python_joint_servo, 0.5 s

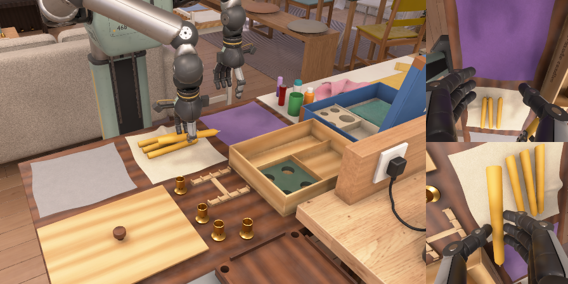R joints 114 7 -129 77 -58 44 -3, 565 -52 909, -21 9 -97, -94 27 23, 16, tips 0 -16 145, 23 18 146, 0 17 146, -23 17 146. L joints 122 37 -116 120 -72 18 -14, 460 175 956, 0 -1 -100, 100 -6 0, 70, tips 0 45 145, 23 -42 147, 0 -42 147, -23 -42 147. Torso joints 677. Base. Camera 1393 -515 1505, -70 46 -55, 55 83 0
right.servo_j([1.984, 0.126, -2.257, 1.349, -1.011, 0.762, -0.047])
right.gripper.move(0.016)
right.move_thumb(0.000, -0.016, 0.145)
right.move_index(0.023, 0.018, 0.146)
right.move_middle(0.000, 0.017, 0.146)
right.move_ring(-0.023, 0.017, 0.146)
left.servo_j([2.123, 0.652, -2.026, 2.090, -1.261, 0.320, -0.236])
left.gripper.move(0.070)
left.move_thumb(0.000, 0.045, 0.145)
left.move_index(0.023, -0.042, 0.147)
left.move_middle(0.000, -0.042, 0.147)
left.move_ring(-0.023, -0.042, 0.147)
torso.move(0.677)
base.move(0.000, 0.000, 0.000)

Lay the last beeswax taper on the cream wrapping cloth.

right.servo_j([1.984, 0.129, -2.235, 1.480, -1.050, 0.645, -0.225])
right.gripper.move(0.001)
right.move_thumb(0.000, -0.009, 0.142)
right.move_index(0.023, 0.015, 0.145)
right.move_middle(0.000, 0.013, 0.145)
right.move_ring(-0.023, 0.014, 0.145)
left.servo_j([2.124, 0.651, -2.025, 2.090, -1.262, 0.322, -0.236])
left.move_index(0.023, -0.043, 0.147)
left.move_middle(0.000, -0.043, 0.147)
left.move_ring(-0.023, -0.043, 0.147)
